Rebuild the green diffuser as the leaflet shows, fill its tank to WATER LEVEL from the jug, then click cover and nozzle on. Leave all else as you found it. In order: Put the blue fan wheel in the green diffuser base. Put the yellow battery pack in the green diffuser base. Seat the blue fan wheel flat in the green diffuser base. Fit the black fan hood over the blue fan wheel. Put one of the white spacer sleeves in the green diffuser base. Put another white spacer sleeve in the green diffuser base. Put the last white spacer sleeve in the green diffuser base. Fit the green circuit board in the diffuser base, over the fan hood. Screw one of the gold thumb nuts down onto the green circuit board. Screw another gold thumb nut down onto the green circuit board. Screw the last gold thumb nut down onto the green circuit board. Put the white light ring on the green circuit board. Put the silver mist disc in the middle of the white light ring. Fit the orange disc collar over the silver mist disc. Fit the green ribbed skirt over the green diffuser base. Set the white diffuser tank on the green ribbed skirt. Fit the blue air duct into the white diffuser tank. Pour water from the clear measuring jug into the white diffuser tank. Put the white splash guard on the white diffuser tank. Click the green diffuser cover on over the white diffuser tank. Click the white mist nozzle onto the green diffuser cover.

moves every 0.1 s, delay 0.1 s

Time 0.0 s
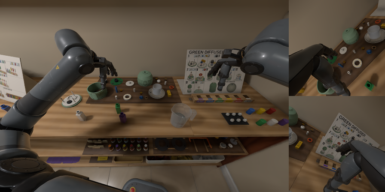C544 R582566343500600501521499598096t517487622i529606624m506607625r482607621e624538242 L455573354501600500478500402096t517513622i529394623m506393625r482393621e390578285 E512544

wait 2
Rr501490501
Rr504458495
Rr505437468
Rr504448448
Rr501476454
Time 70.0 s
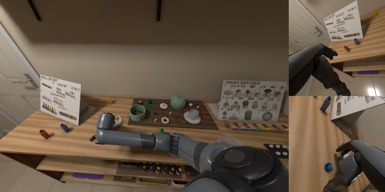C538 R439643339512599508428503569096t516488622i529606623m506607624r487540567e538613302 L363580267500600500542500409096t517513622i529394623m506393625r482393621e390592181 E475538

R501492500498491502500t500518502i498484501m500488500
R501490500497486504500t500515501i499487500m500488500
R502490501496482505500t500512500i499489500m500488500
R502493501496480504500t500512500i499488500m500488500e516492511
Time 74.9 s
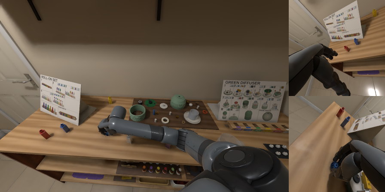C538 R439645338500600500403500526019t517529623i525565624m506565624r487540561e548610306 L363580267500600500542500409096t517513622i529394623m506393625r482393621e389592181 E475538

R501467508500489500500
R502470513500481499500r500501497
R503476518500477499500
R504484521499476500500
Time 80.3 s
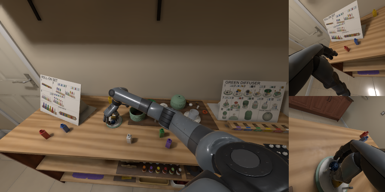C538 R443643359500600500418500443033t516522623i526572625m506572624r487540566e530589320 L363580267500600500542500409096t517513622i529394623m506393625r482393621e390592181 E475538

R501482501
R501484501
Rt500499500
hold
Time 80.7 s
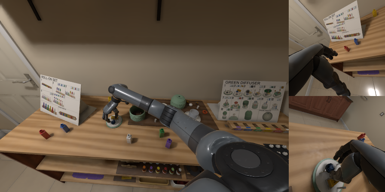C538 R443636360500600500418500443033t516522623i526572625m506572624r487540566e531588321 L363580267500600500542500409096t517513622i529394623m506393625r482393621e389592181 E475538

R500500500
hold
Rt500499501i500502501
Rt500492502i501510502m500492496
Rt500480502i502521502m500476478
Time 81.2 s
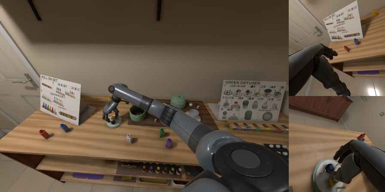C538 R443636360500600500418500443037t516519624i526575626m506570623r487540566e531588321 L363580267500600500542500409096t517513622i529394623m506393625r482393621e389592181 E475538

Rt501473499i503525499m500475463
Rt501474497i502523497m500484462
Rm500494476
Rm500497490
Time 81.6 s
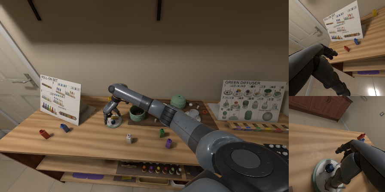C538 R443636360500600500418500443068t517489623i529604624m506545581r487540566e531587321 L363580267500600500542500409096t517513622i529394623m506393625r482393621e390592181 E475538

Rm500499494
hold
hold
Rm500500499
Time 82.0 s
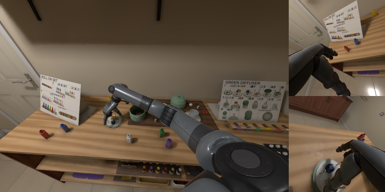C538 R443636360500600500418500443071t517487622i529605624m506544575r487540566e531588321 L363580267500600500542500409096t517513622i529394623m506393625r482393621e390592181 E475538

hold
R501497501500501500500t500510502i499492502
R504487504500504500500t500516502i499486502
R509478510500507500500t500516501i499485501
R517474520500513500500t500512500i499490500
R524475528500518500500t499510500i499491500
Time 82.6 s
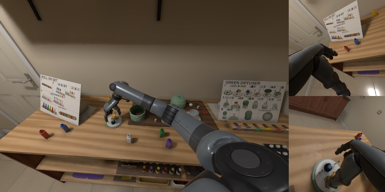C538 R446630363500600500414500450047t517503624i528590625m506544575r487540566e536586323 L363580267500600500542500409096t517513622i529394623m506393625r482393621e390592181 E475538

R529481534500521500500t499507500i499490500
R531488536500522500500t500506500i500499500e525495504
R531494538500522500500t500499500i500501500
R532497538500522500500t500502500i500497500
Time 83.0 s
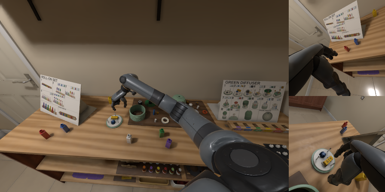C538 R457623376500600500403500476035t517511624i527582625m506544575r487540566e544585324 L363580267500600500542500409096t517513622i529394623m506393625r482393621e389592181 E475538

R532498538500521500500t500501500m500500499
R532500538500521500500t500507500i499490499m500500497r500500498
R532501538501521500500t500501500i500499500m500501500r500500501
R532503538501521500500i500501500m500500501r500500501
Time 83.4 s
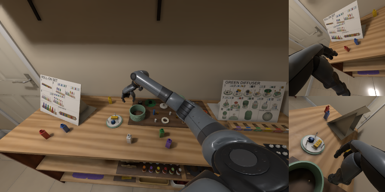C538 R473622395500600499401500513029t517515624i526577625m506544573r487540565e552583325 L363580267500600500542500409096t517513622i529394623m506393625r482393621e389592181 E475538

R532506537500522500500
R531510536501522499500
R528515533501520499500
R523520527501517500500
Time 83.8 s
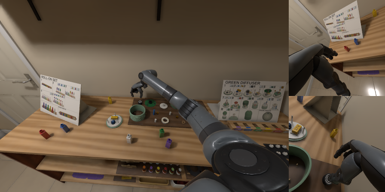C538 R487625411500600500410500544032t517513624i526579625m506544575r487540567e552582325 L363580267500600500542500409096t517513622i529394623m506393625r482393621e389592181 E475538

R515523518501511500500
R507520508501506500500
R501511502
R500503500
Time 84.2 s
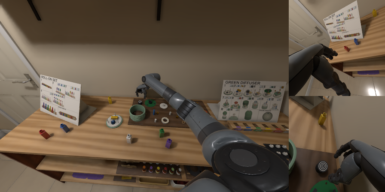C538 R493634418499600500418500557032t517513624i526579625m506544575r487540567e551583325 L363580267500600500542500409096t517513622i529394623m506393625r482393621e389592181 E475538

R500500500
hold
hold
R497505495
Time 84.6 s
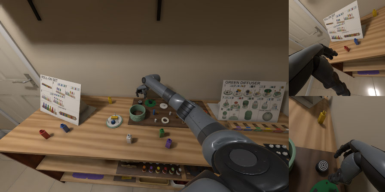C538 R493634418500600500418500557032t517513624i526579625m506544575r487540567e551583325 L363580267500600500542500409096t517513622i529394623m506393625r482393621e389592181 E475538

R495512491
R494519490
R495524490
R497523494
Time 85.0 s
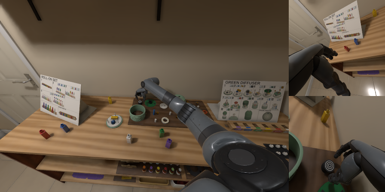C538 R491642414500600500418500557032t517513624i526579625m506544575r487540567e552588323 L363580267500600500542500409096t517513622i529394623m506393625r482393621e389592181 E475538

R499520498
R500510500
R500504499
hold
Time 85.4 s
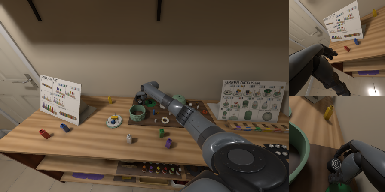C538 R490646414499600501418499557031t516513624i526579625m506544575r487540567e550589322 L363580268500600500542500409096t517513622i529394623m506393625r482393621e389592181 E475538

R500504500499500499500
hold
Ri500501500
R501503499
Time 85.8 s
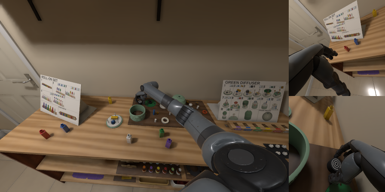C538 R490646414500600500418499558031t517513624i526578625m506544575r487540567e550589322 L363580268500600500542500409096t517513622i529394623m506393625r482393621e389592181 E475538

R501497499
R501491499e506496502
R500491500e505495502
R500495500
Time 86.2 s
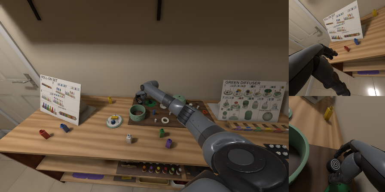C538 R490644413500600500418500558032t517513624i527579625m506544575r487540567e552589322 L363580267500600500542500409096t517513622i529394623m506393625r482393621e390592181 E475538

hold
hold
Rt500503500i500497500
Rt500505500i499495500
hold
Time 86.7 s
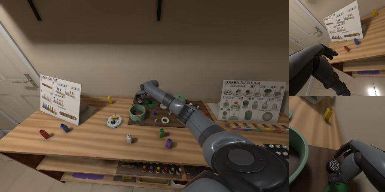C538 R490644413500600500418500558031t517514624i526579625m506544575r487540567e552588322 L363580267500600500542500409096t517513622i529394623m506393625r482393621e390592181 E475538

Rt500505500i499495500
Rt500504500i499494500
Rt500504500i499494500
Rt500504500i499494500
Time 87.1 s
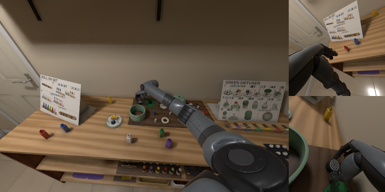C538 R490644414500600500418500557022t517519624i526572625m506544575r487540567e552588323 L363580267500600500542500409096t517513622i529394623m506393625r482393621e390592181 E475538

Ri500496499
Rt501511498i499489497m500500498r500500498
Rt502518496i499483495m500500497r500500497
R500499500t503520495i499482494m500500497
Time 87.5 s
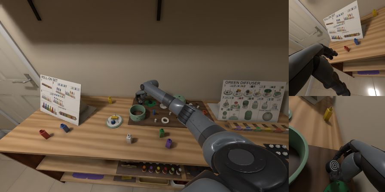C538 R490644414500600500418500557019t516521624i525569625m506544574r487540566e552588323 L363580267500600500542500409096t517513622i529394623m506393625r482393621e389592181 E475538

R500493500t503521495i498480494m500500497r500500497
R500484499m500500497r500500497
R497474495m500500497r500500497
R492467490m500500497r500500497
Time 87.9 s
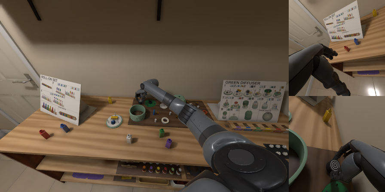C538 R490639413500600500418500558018t515522623i525568625m506544570r487540562e555587323 L363580267500600500542500409096t517513622i529394623m506393625r482393621e390592181 E475538

R483466481
R475472472t505520495m500500497r500501497
R470480466
R468487464m500500497r500501498
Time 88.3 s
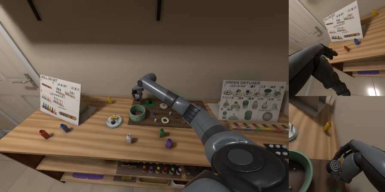C538 R481625403500600500418500558018t515522623i525568625m506544567r487541559e559588322 L363580267500600500542500409096t517513622i529394623m506393625r482393621e389592181 E475538

R467493463
R467498462
R466499462m500501499r500501499
R466501462
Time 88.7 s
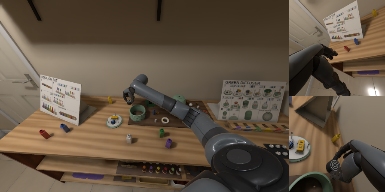C538 R467623387500600500418500558018t515522624i525569625m506544564r487542557e557592319 L363580267500600500542500409096t517513622i529394623m506393625r482393621e389592181 E475538

R466503462
R467504462
R469507464e486507497
R471510466
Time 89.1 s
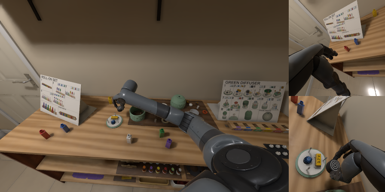C538 R454624372500600500418500558018t515522624i525569625m506545564r486542557e552596318 L363580267500600500542500409096t517513622i529394623m506393625r482393621e390592181 E475538

R479513476
R487515485500499500500
R495511493
R499504498
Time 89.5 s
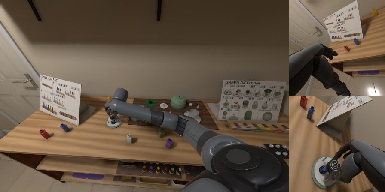C538 R444629361500600500418500557018t516522624i525569625m506545564r486542556e547599316 L363580267500600500542500409096t517513622i529394623m506393625r482393621e390592181 E475538

hold
hold
R500505500
R500511500
